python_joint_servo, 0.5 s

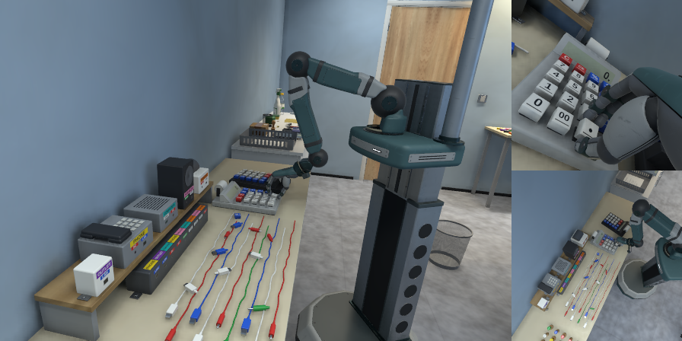R joints 34 66 138 -74 8, 385 -195 851, 24 -7 -97, 75 -63 23, 23, tips 16 26 125, 24 63 126, 7 65 125. Torso joints 776. Base. Camera 846 963 1373, -29 -90 -32, -96 29 5
arm.servo_j([0.591, 1.147, 2.404, -1.293, 0.132])
arm.gripper.move(0.023)
arm.move_thumb(0.016, 0.026, 0.125)
arm.move_index(0.024, 0.063, 0.126)
arm.move_middle(0.007, 0.065, 0.125)
torso.move(0.776)
base.move(0.000, 0.000, 0.000)

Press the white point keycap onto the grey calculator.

arm.servo_j([0.579, 1.014, 2.449, -1.055, 0.050])
arm.gripper.move(0.037)
arm.move_thumb(0.016, 0.021, 0.125)
arm.move_index(0.023, 0.072, 0.125)
arm.move_middle(0.007, 0.072, 0.125)
